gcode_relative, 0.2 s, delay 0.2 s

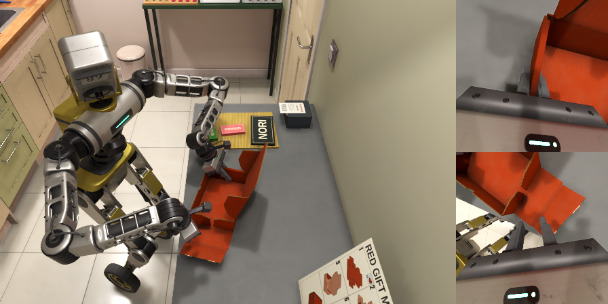R 481 -189 113, 4 39 -92, 84 -52 -18, 31. L 463 122 25, 57 11 -81, 18 -98 0, 9. Base. Camera 824 -672 1053, -29 64 -71, 91 42 0

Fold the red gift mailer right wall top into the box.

T1 G91 G1 X7.7 Y-12.4 Z-3.8 A4.4 B0.7 C-7.0 S21.6
T2 G91 G1 X0.0 Y0.0 Z0.0 A0.0 B0.0 C0.0 S8.2
